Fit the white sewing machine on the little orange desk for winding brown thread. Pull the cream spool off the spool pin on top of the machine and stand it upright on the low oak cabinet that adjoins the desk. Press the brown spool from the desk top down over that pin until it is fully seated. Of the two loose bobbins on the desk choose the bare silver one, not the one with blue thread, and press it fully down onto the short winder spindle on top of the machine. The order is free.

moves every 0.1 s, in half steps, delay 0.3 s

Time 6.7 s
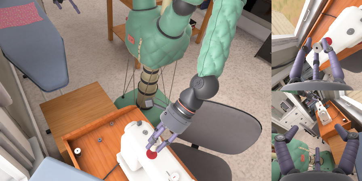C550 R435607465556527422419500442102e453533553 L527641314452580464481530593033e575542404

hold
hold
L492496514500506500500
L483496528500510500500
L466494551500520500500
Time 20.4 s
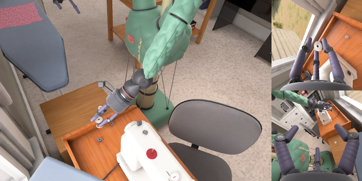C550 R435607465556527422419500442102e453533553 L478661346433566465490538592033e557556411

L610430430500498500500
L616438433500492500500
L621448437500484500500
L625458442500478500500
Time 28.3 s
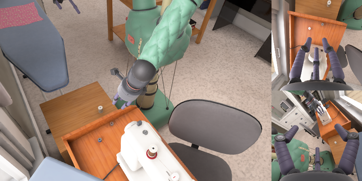C550 R435607465556527422419500442102e453533553 L496662369472595516533494594035e557542407

L482636529
L487638518
L492640511499502498500
L494634510
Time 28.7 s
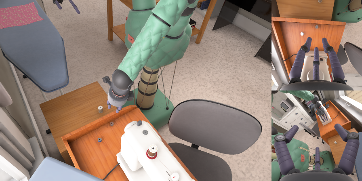C550 R435607465556527422419500442102e453533553 L490683377486597519542488590035e544555402

L494622510
L496602509
L496576509
L498550508
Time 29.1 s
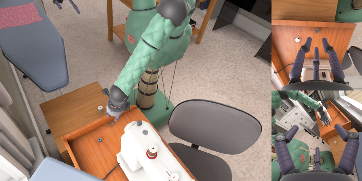C550 R435607465556527422419500442102e453533554 L488705379488597519543488589035e537572397

L498526505
L499510503498500501500
hold
hold
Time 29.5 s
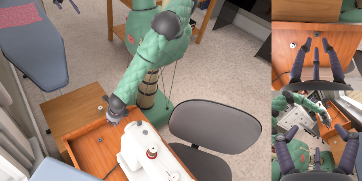C550 R435607465556527422419500442102e453533554 L487718380487597519543488589035e534584395

hold
hold
L503496501
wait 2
L501504502
L500514504
L499524507
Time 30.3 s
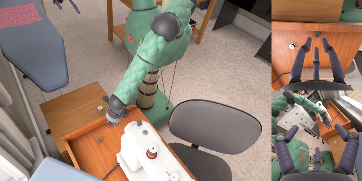C550 R435607465556527422419500442102e453533554 L487719380487597519543489590035e534585395

L499530507
L498530508
L498528505
L499524507
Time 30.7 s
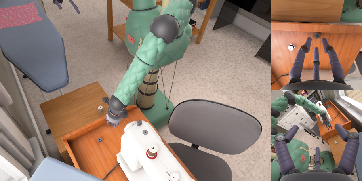C550 R435607465556527422419500442102e453533554 L487722380487597519543489590035e533587395

L498520505
L499512503
L499506503
hold
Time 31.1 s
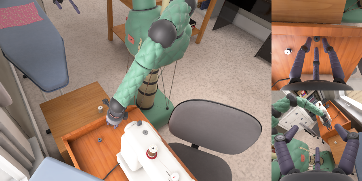C550 R435607465556527422419500442102e453533554 L487727381487597519543488590035e532592395

L501498502500500500479
hold
hold
L501496502
hold
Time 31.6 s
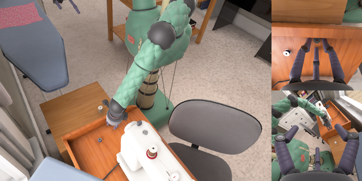C550 R435607465556527422419500442102e453533554 L486728381487597519543489590035e532594395

hold
L501494502
L501484502
L501470502
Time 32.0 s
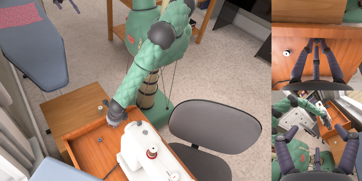C550 R435607465556527422419500442102e453533554 L486728382487597519543488590024e532594395

L503450498
L506436494
L507434492
L506446494
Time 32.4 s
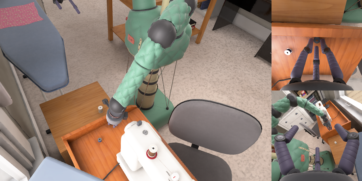C550 R435607465556527422419500442102e453533554 L486726382487597519543489590024e532592395

L505464497
hold
hold
hold
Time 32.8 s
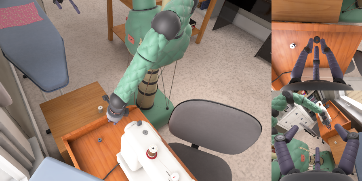C550 R435607465556527422419500442102e453533554 L487717380487597519543489590024e534584395

hold
L501484502
L503468501
L504442500
L509416500
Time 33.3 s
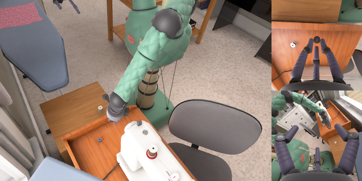C550 R435607465556527422419500442102e453533554 L487715380487597519543488590024e535582396

L510390497
L513372495
L516362491
L522358486
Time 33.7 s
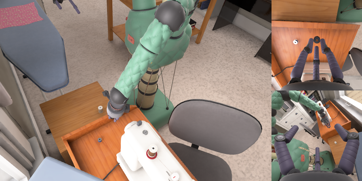C550 R435607465556527422419500442102e453533554 L488706380487597518543489590024e536576396

L528360476
L533364465
L543372453
L549378441
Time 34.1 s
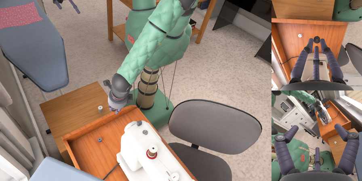C550 R435607465556527422419500442102e453533553 L491685378487598518543489590024e542560401

L557388429
L561394420
L565402416
L567408410
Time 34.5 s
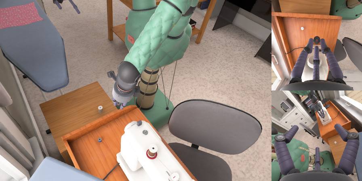C550 R435607465556527422419500442102e453533553 L497665370487597518543489590024e549547405

L571424406
L577444400
L581472395
L582496393
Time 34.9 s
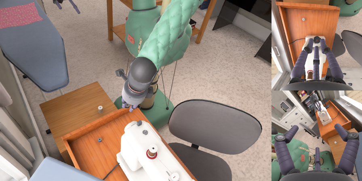C550 R435607465556527422419500442102e453533553 L507650356487597519543489590024e556542406

L577514400
L568522412
L553520434
L536514455
